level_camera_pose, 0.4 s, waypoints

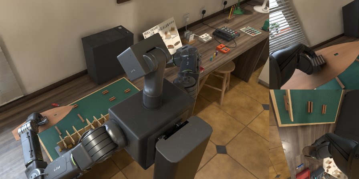R 142 989 1163, 75 61 26, -65 61 46, 0, tips 13 32 105, 20 44 106, 6 45 106, -8 37 47, -18 35 43. L -520 964 784, 16 87 47, 60 29 -75, 28, tips 12 -19 105, 19 -60 105, 5 -60 105, -8 -36 47, -18 -35 42. Base. Camera 1135, 0 68 73, 100 0 0
R535747541575561526435561546000t500500500i500500500m500500500r500500500l500500500 L370741446516587547560529425028t500500500i500500500m500500500r500500500l500500500 B500500500

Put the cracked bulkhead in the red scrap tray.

R536748541575561526435561546000t501515495i497492497m499493497 L371741447516587547560529425014t503474492i499515496m499511496l501501501 B499425499
